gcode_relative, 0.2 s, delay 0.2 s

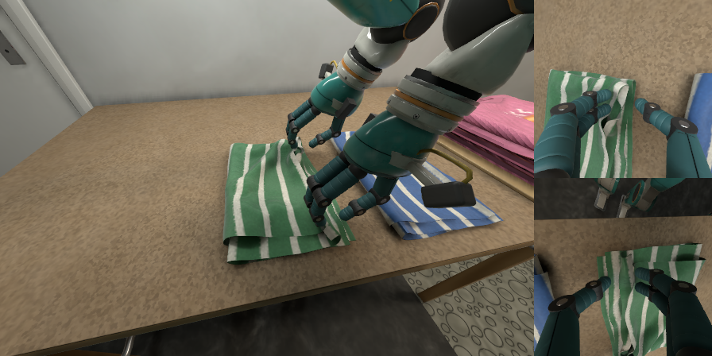R 366 -36 833, -11 27 -96, -40 87 29, 33, tips 0 -25 145, 12 24 146, -12 24 146. L 547 25 839, 16 39 -91, 42 -86 -29, 32, tips 0 25 145, 12 -24 147, -12 -24 147. Base. Head 14 43. Camera 188 20 1050, 71 18 -68, 25 -97 0

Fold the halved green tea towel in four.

T1 G91 G1 X3.4 Y-8.1 Z0.1 A-3.2 B-1.8 C0.0 S32.8
T2 G91 G1 X2.8 Y-6.6 Z-0.2 A-3.6 B-1.5 C-0.3 S32.6
